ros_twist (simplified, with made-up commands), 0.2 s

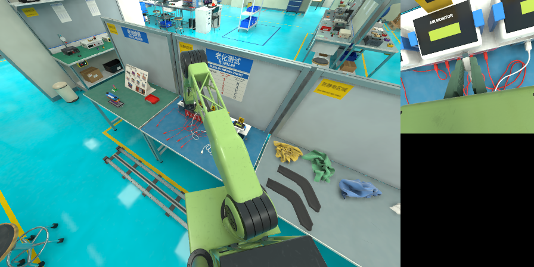R 1009 41 147, 37 -34 -86, -69 -73 0, 15. Base. Head -10 52. Camera 14 182 1088, 61 -11 -79, -17 -99 0

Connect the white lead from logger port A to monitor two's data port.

twist: {linear: {x: 0.016, y: -0.016, z: 0.000}, angular: {x: 0.00, y: 0.00, z: 0.00}}
gripper: {position: 0.000}
cmd_vel: {linear: {x: 0.000, y: 0.000}, angular: {z: 0.00}}
head: {pan: 0.00, tilt: 0.00}
